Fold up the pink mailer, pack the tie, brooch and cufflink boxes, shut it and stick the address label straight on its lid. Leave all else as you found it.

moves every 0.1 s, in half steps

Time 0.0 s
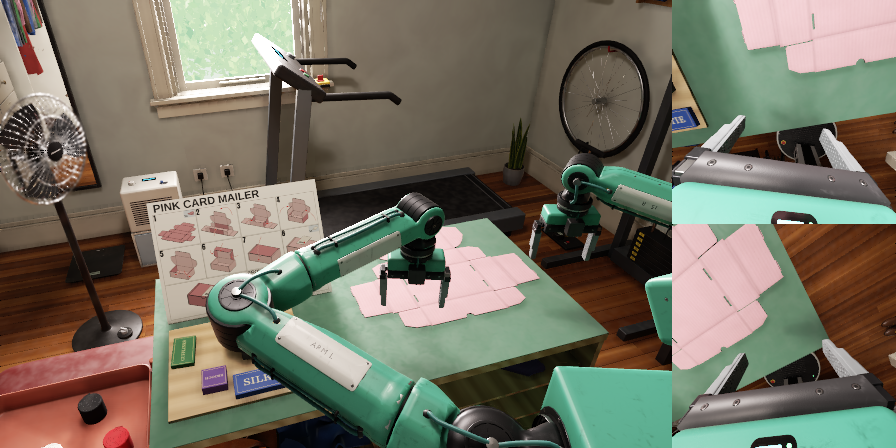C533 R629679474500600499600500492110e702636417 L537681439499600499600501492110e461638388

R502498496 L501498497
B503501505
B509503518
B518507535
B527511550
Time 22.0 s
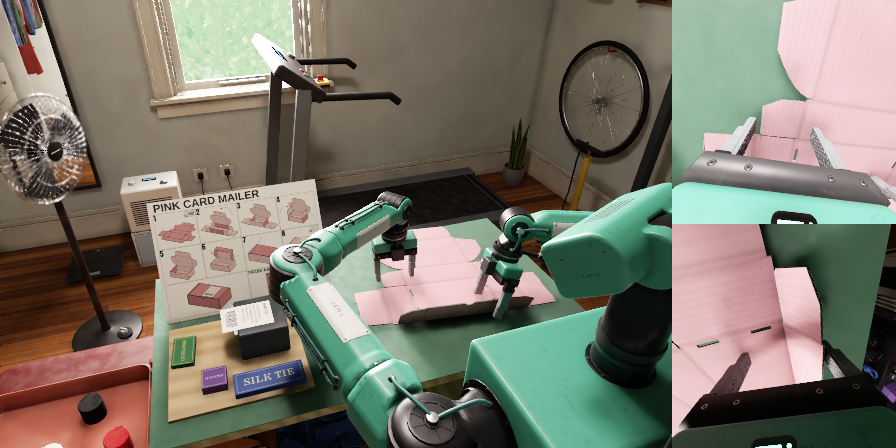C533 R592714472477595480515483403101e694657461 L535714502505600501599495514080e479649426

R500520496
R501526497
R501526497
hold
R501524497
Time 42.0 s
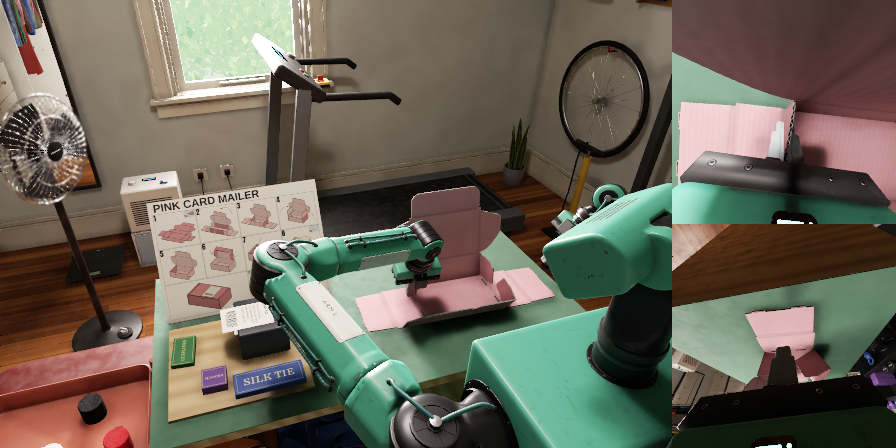C533 R635700495443582494522509403000e730656430 L544716488496596529599499517002e471644420

R574562513476496523500 L495480496505500485500
R523566503485498513500 L495484496505500485500
R473558493 L497486499504500486500
R440534484e481504527 L499492498
R432506482e479502528 L498498497
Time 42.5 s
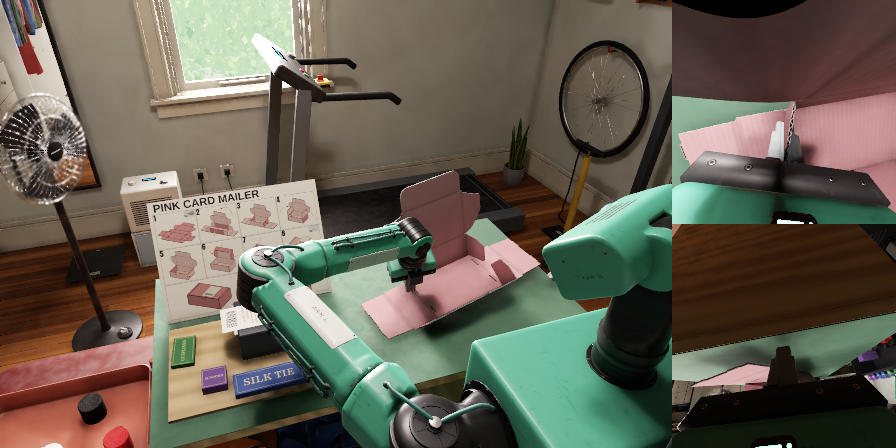C533 R639714496435574484523500403000e730661430 L543712488506595531598488516002e466644416

R433486481e484498523 L500504496502500503500
R439478478503502498500e484502521 L501512497500500507500
R447468473510504497500e495494507 L502516499498500513500
R453466467516508495517 L502516499497500515500
R459466461523512491500 L501516497497500515500
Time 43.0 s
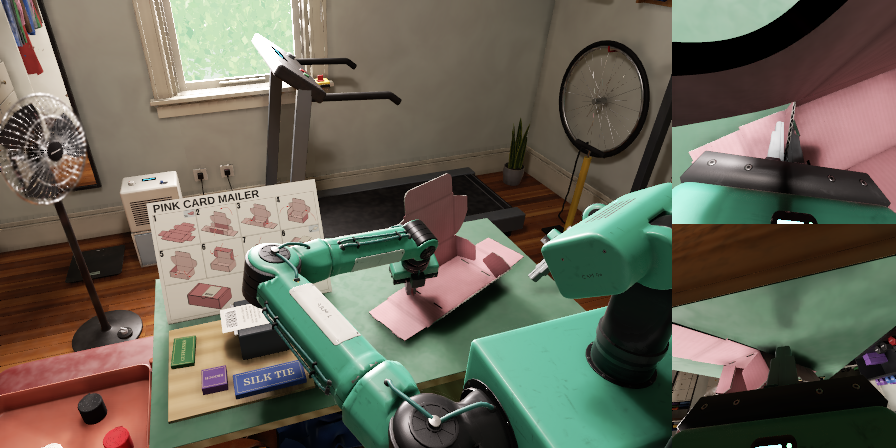C533 R624708490436576491520505402000e728659433 L544715488500595530598495517002e469644419

R464468461525514488540 L501516497496500514500
R469474467523512487500 L500528496494502513500
R477482476517508490522 L498540497489502513500
R489490488510504494500 L497538495
R496498498503502498500 L495534496492504514500
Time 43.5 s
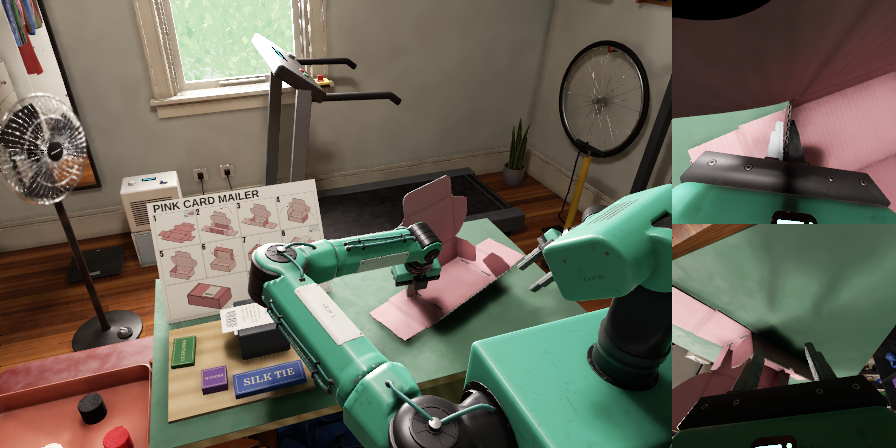C533 R617702483443582510513521403060e729656432 L544716488497595530598498518004e471645420

hold
hold
hold
R513496506497498502500 L495528496491510512500
R529492513493496504491 L494522497493516511500
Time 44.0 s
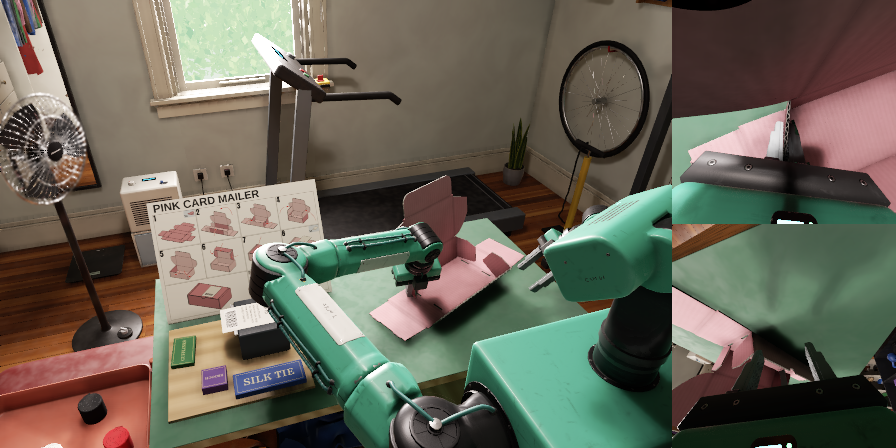C533 R618702483443582509513520403060e729656431 L544716488497595530599498516004e472645421

R542488520490494506500 L490520499493526511500
R548486523487492505482 L487520501493536511500
R562490527483492507500 L482520501495546512500
R572496528482494508482 L482520501497550511500e496502498
R578506527484496509500 L482520501497548511500
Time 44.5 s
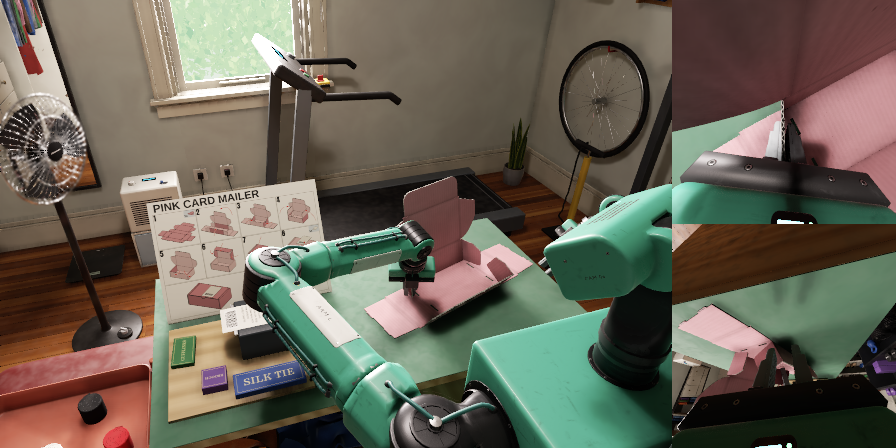C533 R633700490438578496518509402015e732656426 L543716489505596529599499487006e468646418

R578514522485498506486 L482520501500540512500
R566518518487500505500 L485520502500530512500
R546514512489500504500 L488520500500520512500
R525508507 L488520500500512512500
hold
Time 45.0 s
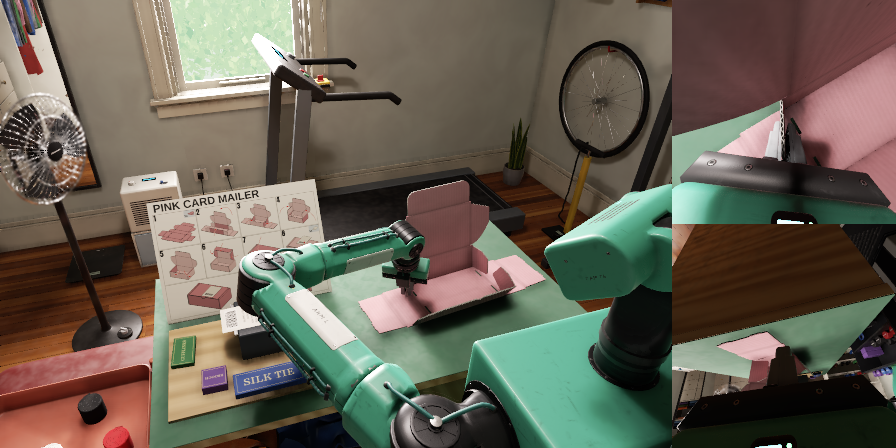C533 R648704494434574487518500402000e734657423 L542716490510596528595499468006e466647417

hold
hold
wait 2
R496496498
hold
R496496498
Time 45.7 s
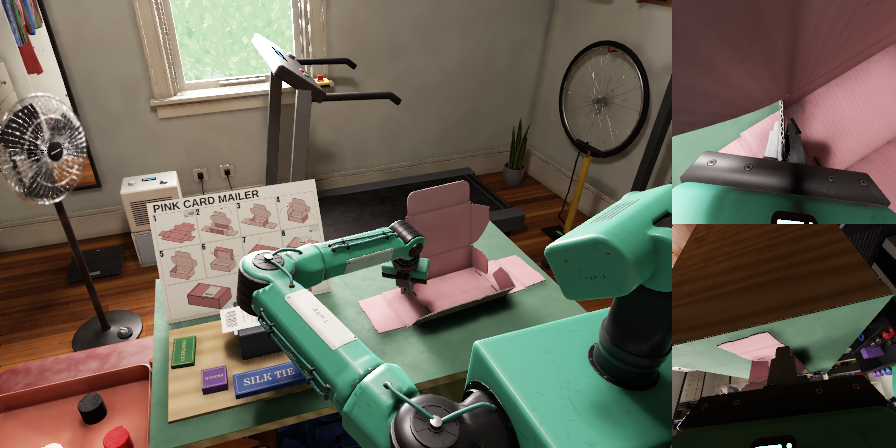C533 R648704494434574488518500402000e734657423 L542716490510596528595499468006e466647417

hold
hold
R494502522500494500500 L496510498496502498500
R490504547500488500500e467502554 L499502498495500487500
R484506569500482500500 L499496498498500485500
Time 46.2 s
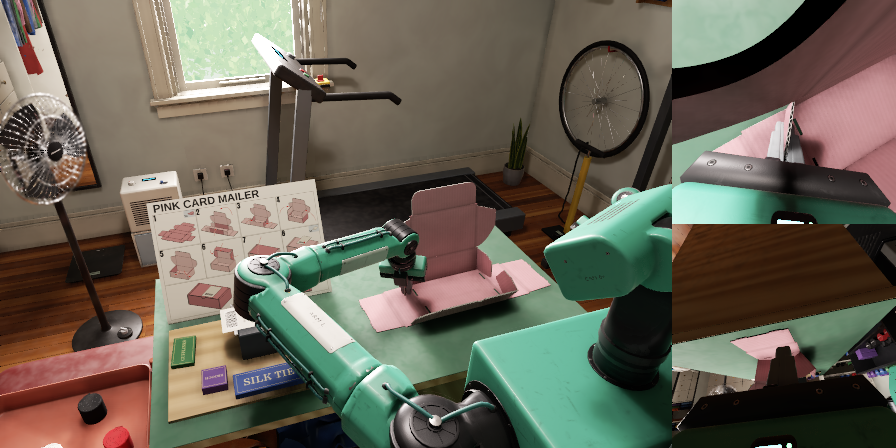C533 R646704501435574484524500403000e731658428 L542716490517595525595491469002e464648415

R485506578502478499500 L498494497503502489500
R484522572502478499500 L498486497507502489500
R478536554500482500500 L496480498511502487500
R465542520 L496482498510500485500
R451534491 L496484498508500486500e480504482
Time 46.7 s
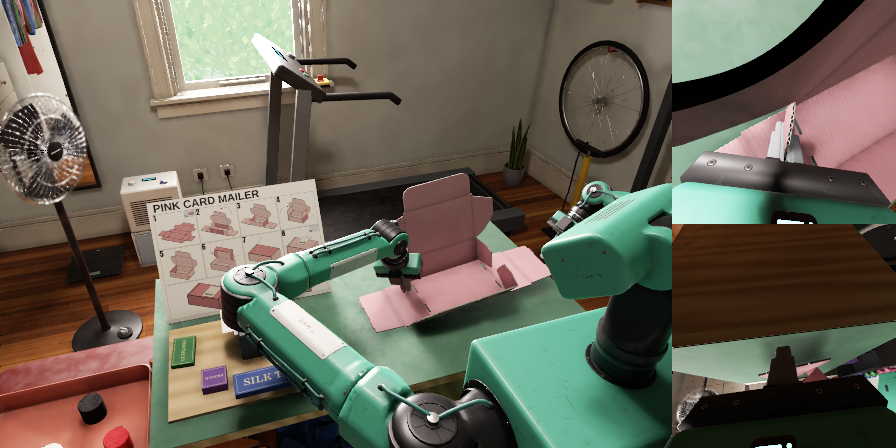C533 R640712514438574474538499407000e717662445 L542713490528591530593482468002e459651411

R442516476 L498490497e490500490
R440500472502500499500
R442484471 L501506497499500503500
R444474470504502500500 L502510499498500508500
R452470465511506498500 L502516499496500514500
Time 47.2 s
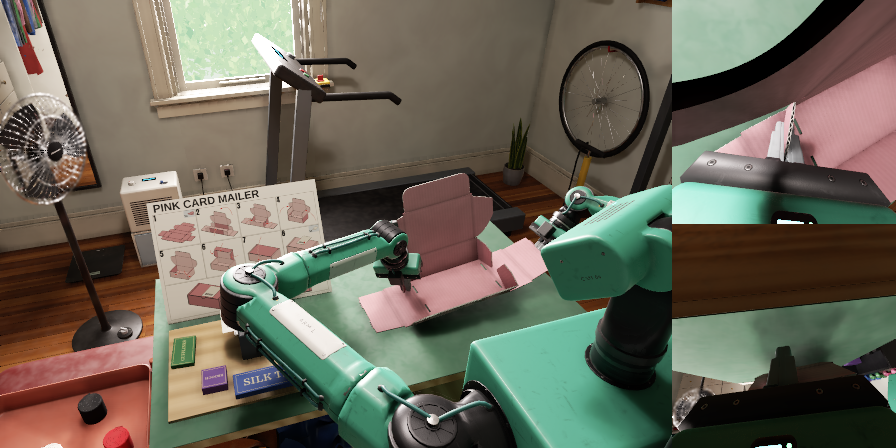C533 R625710507438575476537501407000e716662446 L542713489526592529593484468002e459650411

R461466460517508497518e521478481 L502516499496500516500
R469466458524512493500 L502516499496500514500
R470468457527514491535 L500516500498500513500
R476476463525512490500 L499526498
R482480473519508493521 L499534498500498504500
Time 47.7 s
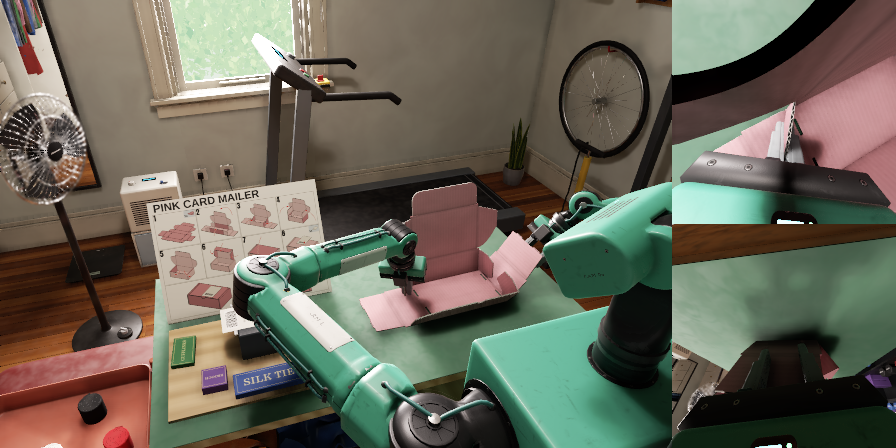C533 R618703497442582499528519406051e722657440 L542716490518595525594491468002e464648415

R489490485510504497500 L496534498
R494496497
hold
hold
hold
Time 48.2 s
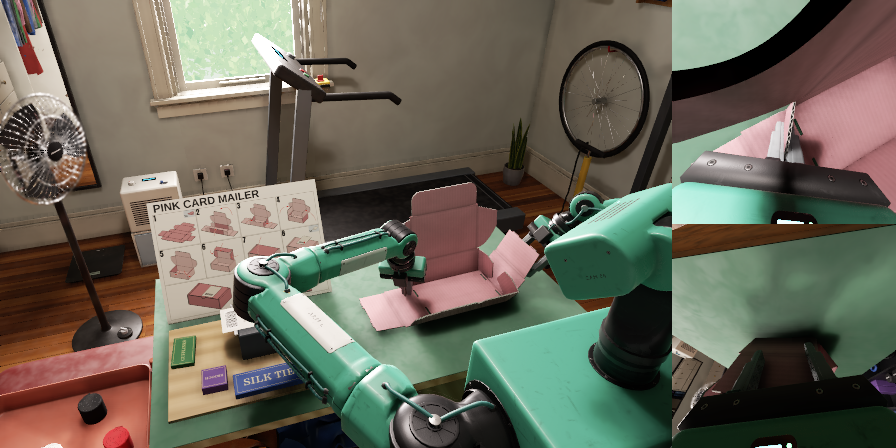C533 R617702496443582502527521406060e723656439 L542716490518595525594491468002e464649415

R492504463515520494500
R484506424531540489500
R470498416533546485524
R455492445522542478500
R451492482509536476532
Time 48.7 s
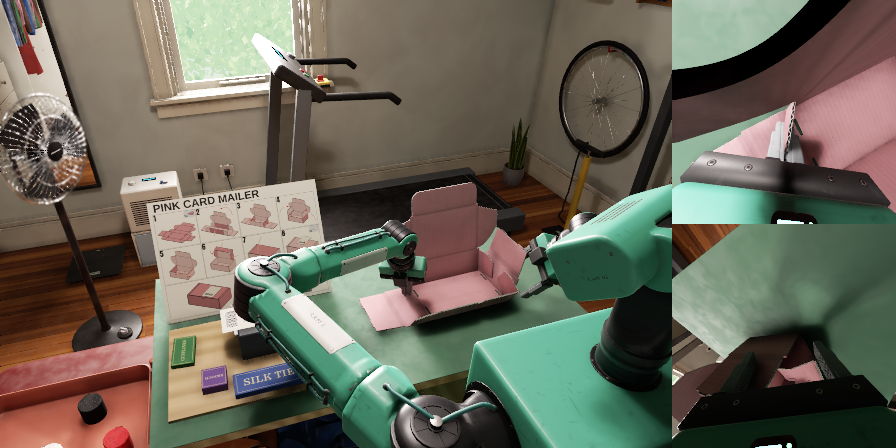C533 R611702482460585534501538407095e724654438 L542717490518595525594491468002e464649415

R457490509503524482500
R469490522499516487495 L497534499505500504500
R477492525500516488500 L498532501514500508500
R478494517503512489489e457488537 L497532502522500510500
R478496506504504491500e463488528 L495532503525500511500
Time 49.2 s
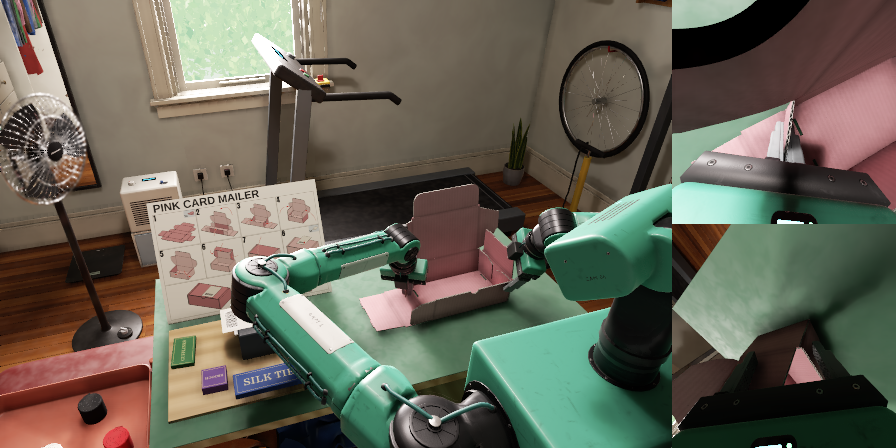C533 R604701487476588541492540409082e710652451 L542716490516593533595495468003e464648415

R477498497502496492496e469492522 L494534506523500512500
R475500493499490491500e473494520 L494534506523500512500
R473504493494488490500e471490521 L493534508520500511500
R474510494487486489500e466496522
R477514497482486489496e470498520
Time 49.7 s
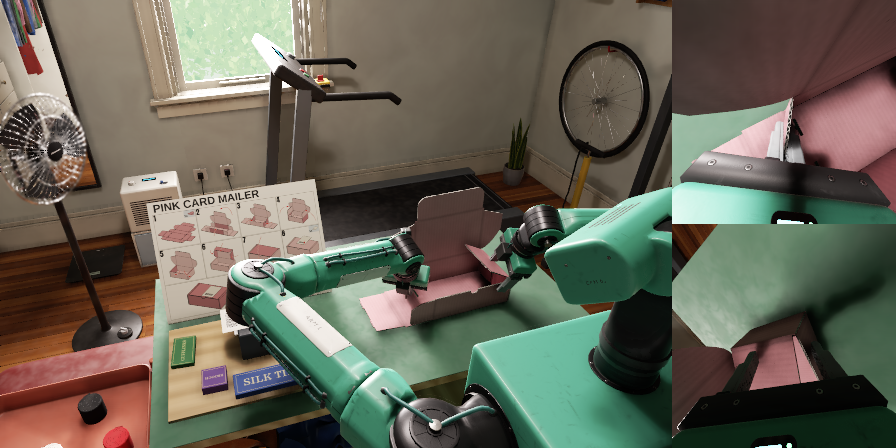C533 R599701485480592535502536407074e702650457 L542716490513589544595502468003e462648413

R483516498478486490500e469496518
R490510499469486486500
R494498501458484480500
R496490505451472475495
R500486507446454471500
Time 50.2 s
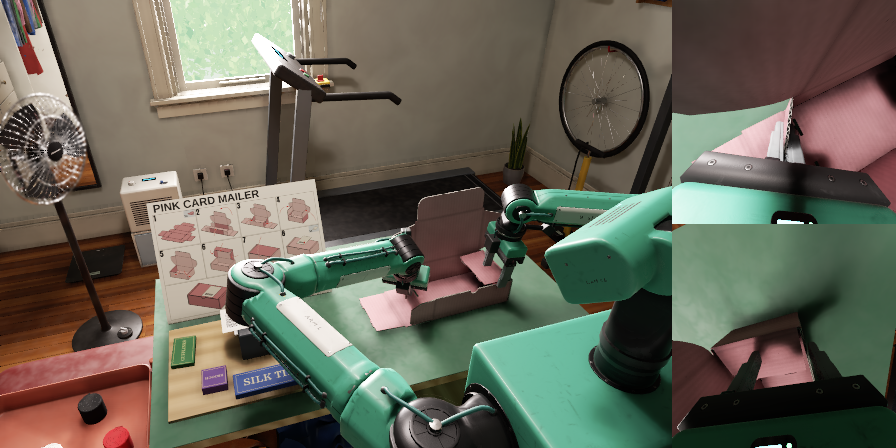C533 R597700485494600501523503403069e692647463 L542716490513589544595502468003e462648413

R506488510456438472496
R510494513473426477500
R511500515488420484497
R510502517496418493500
R508506518499416498500e490496503
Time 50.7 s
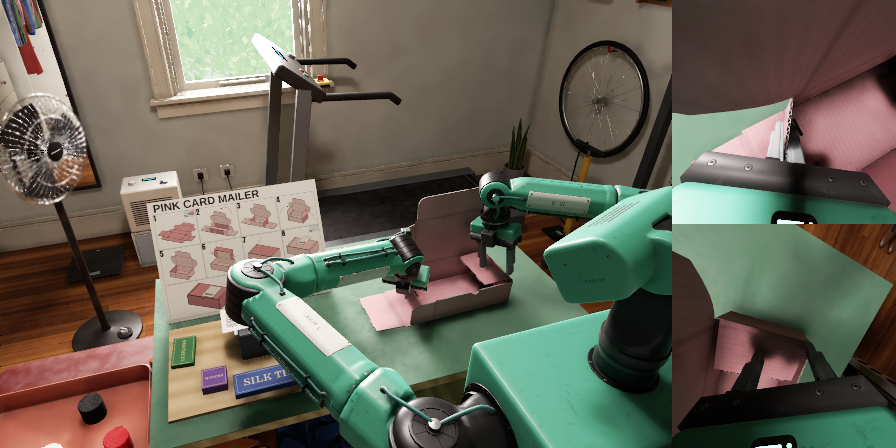C533 R600699489515598488577481439061e680646468 L542716490513589545595502468003e462648413

R507508519499416498500e492494502
R504510519500418500495
R502516520500420504500
R499522519501424509500
R498528517500430512500
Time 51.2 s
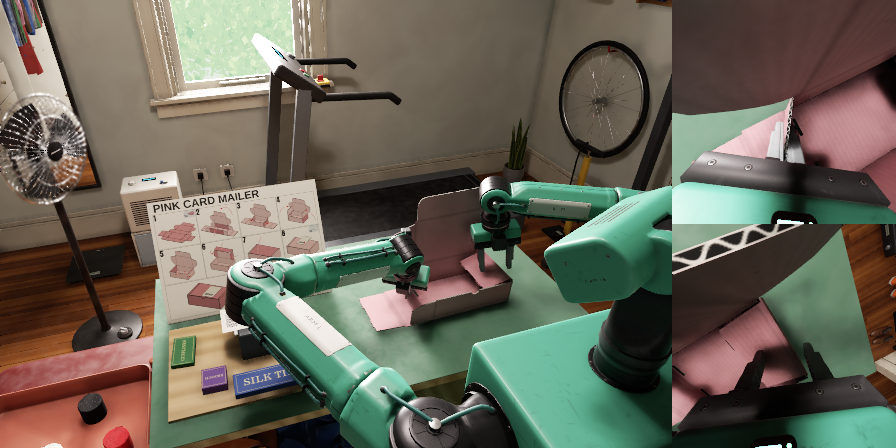C533 R600702493515599501599485504056e681646467 L542716490513589545595502468003e462648413

R497536515499442514495
R500542512496456514500
R502544508496474514496
R504542507495488515500
R505538504495498512493
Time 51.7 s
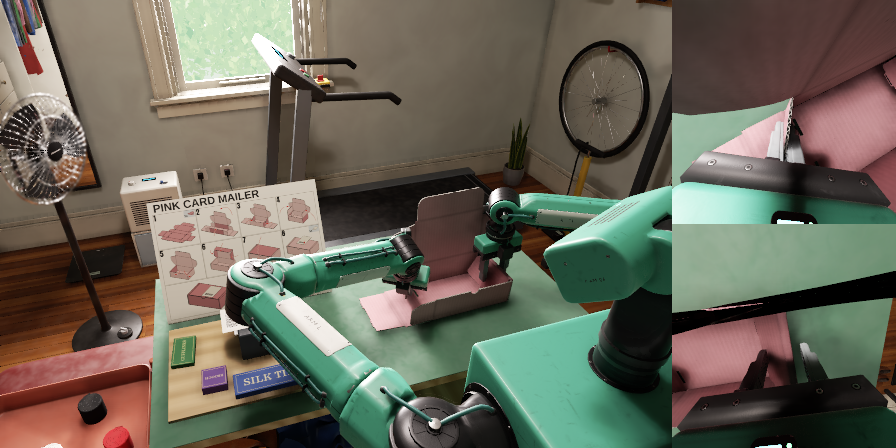C533 R600710495502600501595497531047e687653465 L542716490513589545595502468003e462648413

R506534503
R506522503500500500488
R504504502
R506498503499502498471
hold
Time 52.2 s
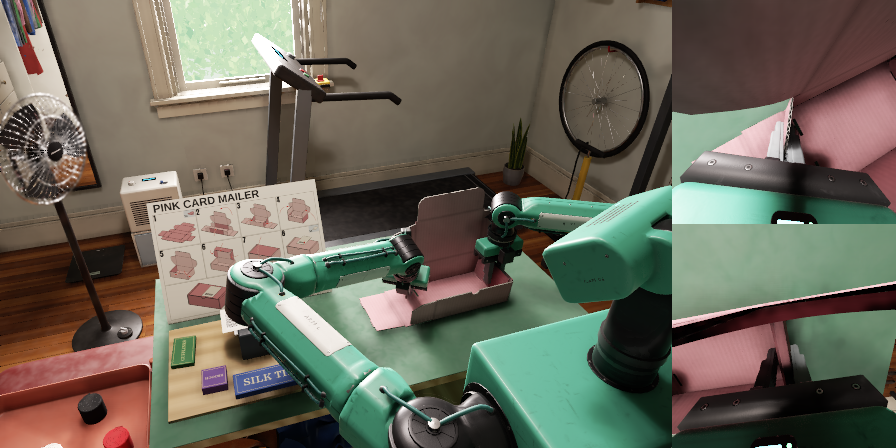C533 R602713495500600500595500530013e688655464 L542716490514588545595502468003e462648413

R504500502
hold
hold
hold
R498506501500498500506
R499512503
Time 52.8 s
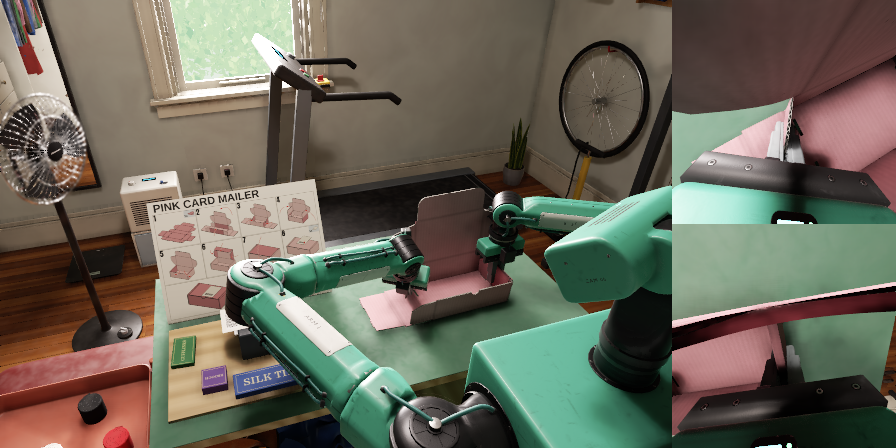C533 R602713495500600500595500531009e689655464 L542716490514588545595502468003e461648413

R499516503
R499522503500500500500
R499528503
R499530503e500506500
R498530501e500506500
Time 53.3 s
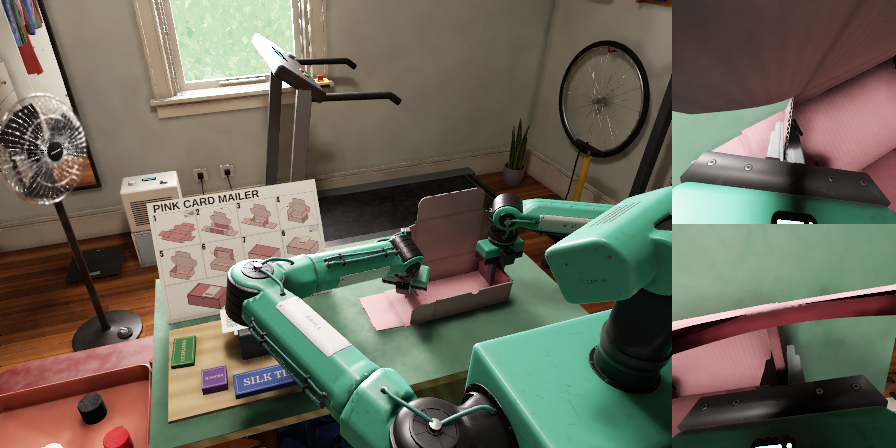C533 R602715496500600501595500530010e689655464 L542716490514588545595502468003e462648413

R500528500499500498506e500506500
hold
hold
hold
hold
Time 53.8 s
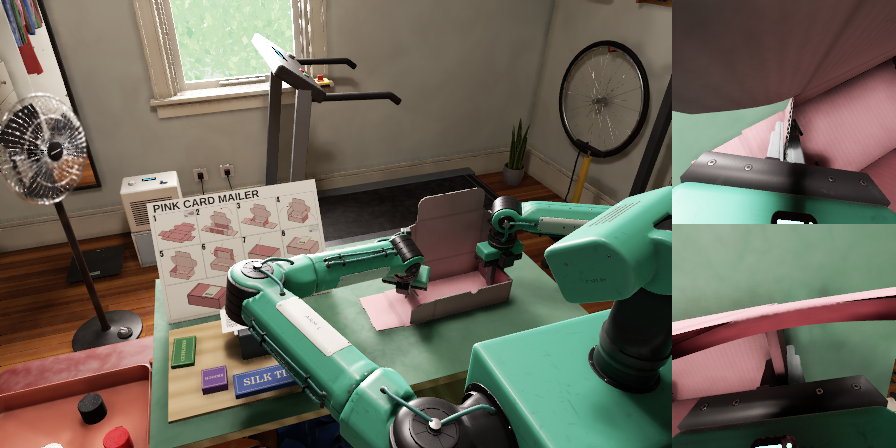C533 R602717496500600501595500531010e689656464 L542716490514588545595502468003e462648413

hold
hold
R500520500 L497518502500500504500
R500524500 L497504499501500502500
R500522500 L499500498501500502500
L501498497499496503510
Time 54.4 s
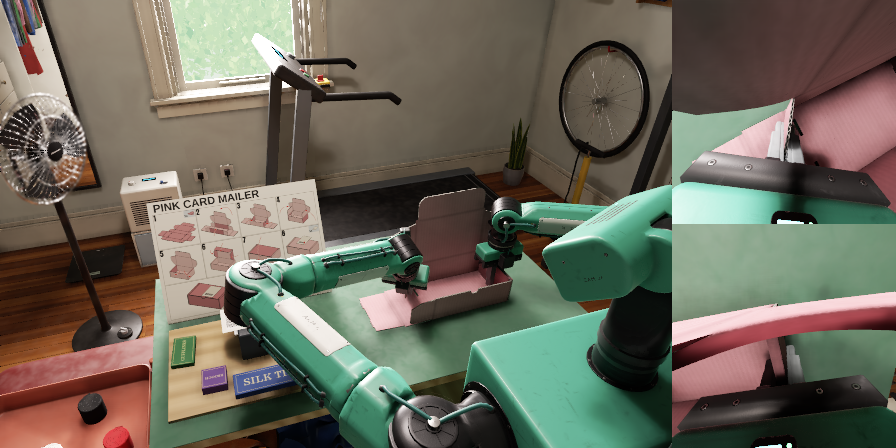C533 R602718496500600500595500531009e689656464 L542716490515588545595501468002e461649413

L508496491490480503507e522482517
L516494484483462503513
L523488484476446502500
L526486489473438502508
L530484496477440500500
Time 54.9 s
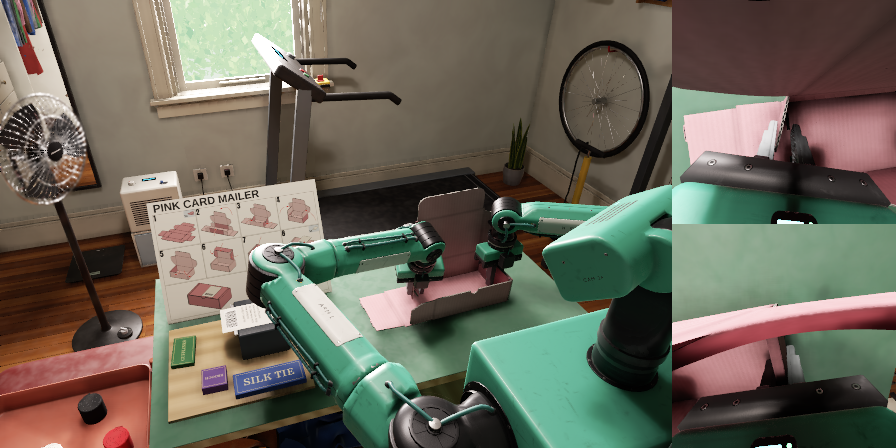C533 R602718496500600500595500531009e689656464 L547713487497595531600500509020e471645420

L534484503483446498505e561490538
L537484511493466500500e555486531
L540486516501484502507
L536490523506496503500
L535492528510500501505
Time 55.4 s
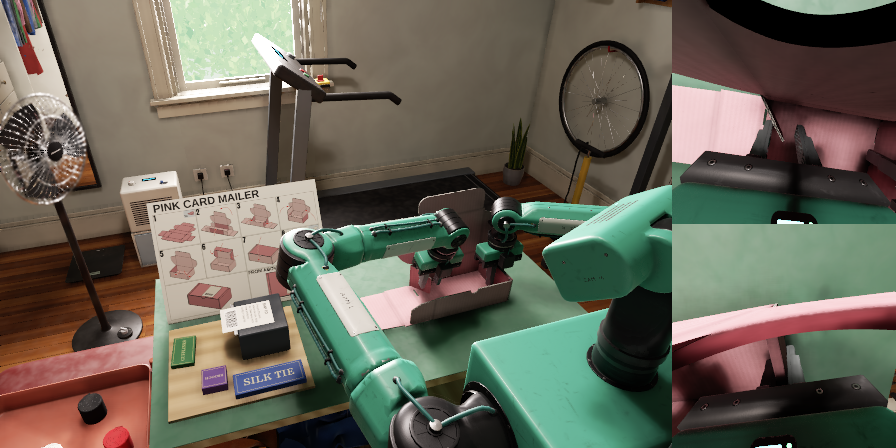C533 R602718496500600500595500531009e689656464 L557710491490596528595501530038e484642427

L528496528510502501500
L521498525508500502500
L512500514505500501500
hold
hold
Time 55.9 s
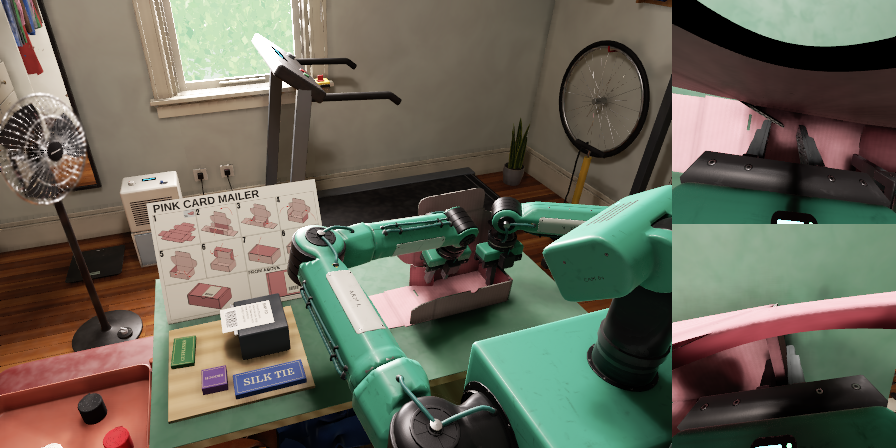C533 R602718496500600500595500531009e689656464 L561709495489594532595500530038e489642430

L498500501
L495498496499500498500
L480486473491500496500
L460470440480500493496
L443456410473502493500e428474459
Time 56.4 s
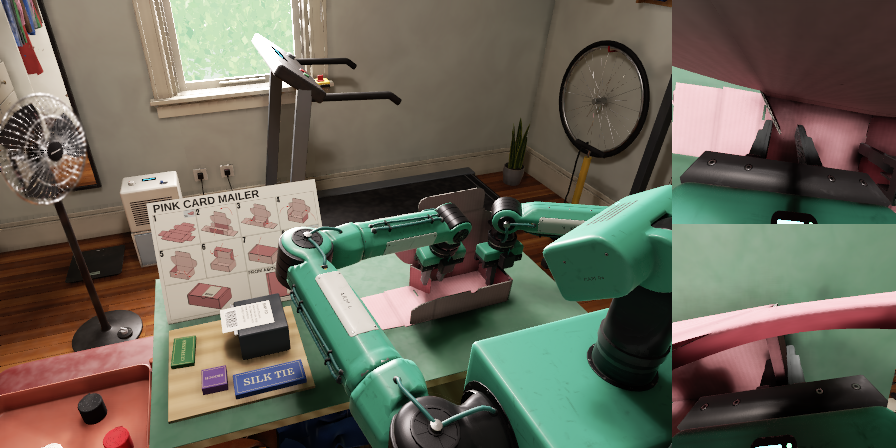C533 R602718496500600500595500531009e689656464 L556705487493597524595500530034e483641427

L438450388470502492489
L446458379470500492500
L460476380472500491477
L478512402478500494500
L493544432484500496500e475524485
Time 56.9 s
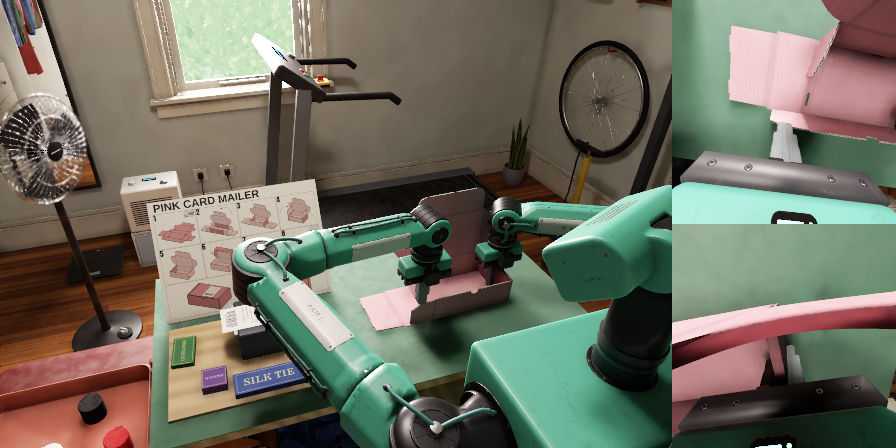C533 R602718496500600500595500531009e689656464 L546701459499600503595500530000e465639415

L500558479
L500556521
L501558550
L510560566
L526560568
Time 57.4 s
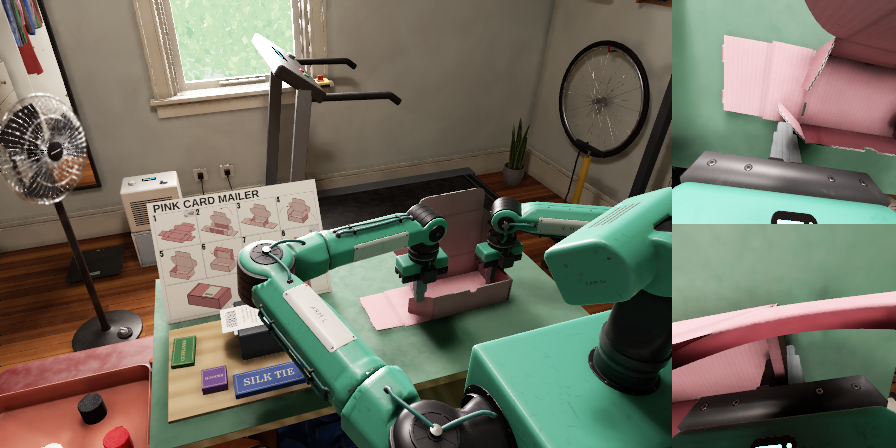C533 R602718496500600500595500531009e689656464 L546704467500600502595499530000e467641417

L540558560
L549510545
L558502524e553496532
L556496505
L546496492
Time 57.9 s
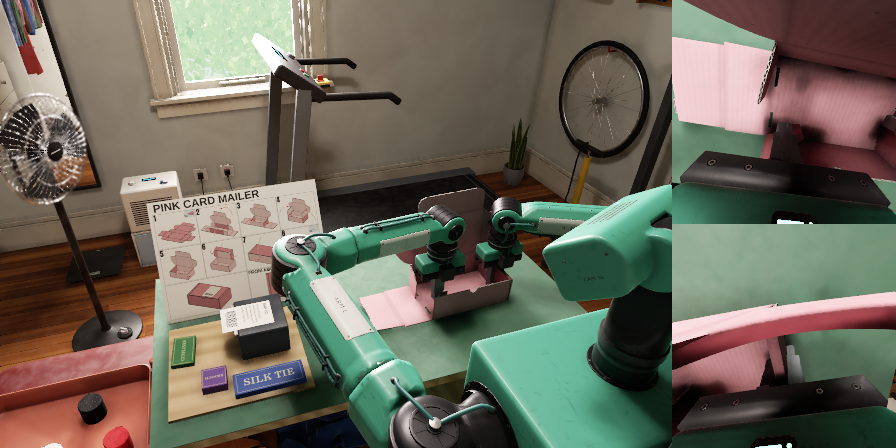C533 R602718496500600500595500531009e689656464 L559709475500600500595500530000e481644426

L524500489
hold
L499500498
hold
hold
hold
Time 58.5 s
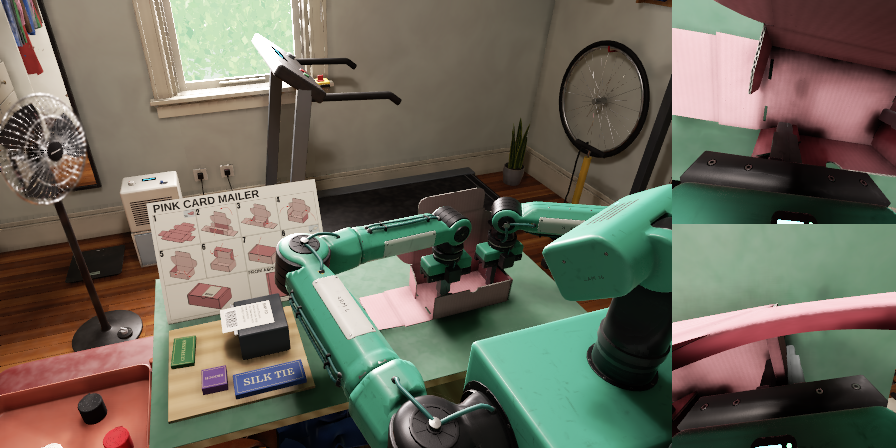C533 R602718496500600500595500531009e689656464 L561709474500600500595500530000e482644427

R500520500500500500490 L492478502
L481458504
L458442499502500492500
R500518500 L432444491505500481500
R500514500 L403454480509500472500e381508419
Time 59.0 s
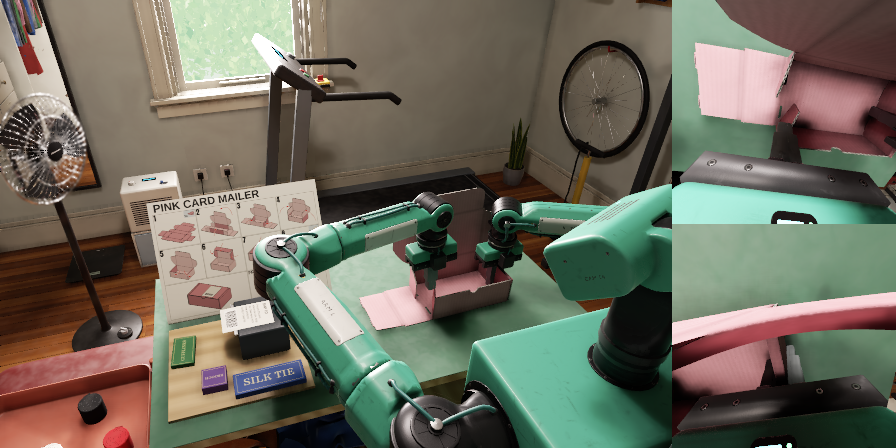C533 R602718496500600500595500531009e689656464 L551698473509600503595491530000e473641421

R500510500 L386472471511500463500e366524393
R500504500 L379488466513500458500
R500500500500500500500 L378502464513500455500
R500500500499500505500 L381518462514500453500
R502498499495500512500 L388532463514500453500e420570354
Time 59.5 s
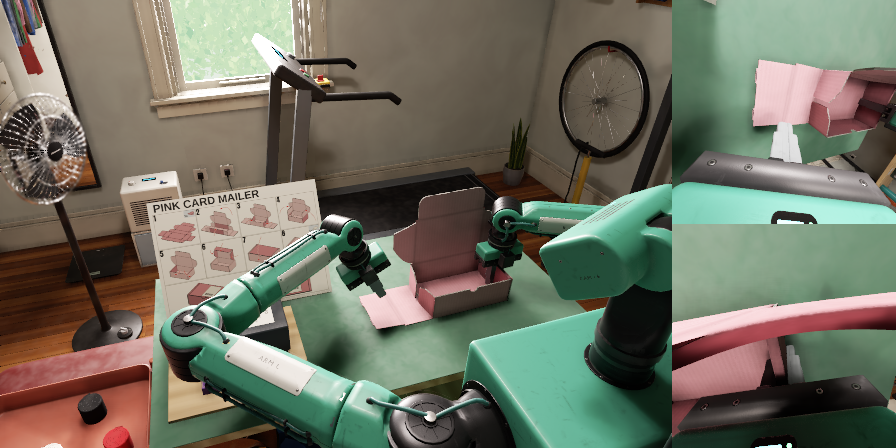C533 R602718496497600499595503531009e690656464 L520698464546588514584452526000e441654388

R503498498495500519500 L402548467513500458500e444560371
R502498499492500523500 L426560476511500463500e467550403
R502500499493500520500 L476566491508500477500
R502498499494500517500 L522558506
L556536516
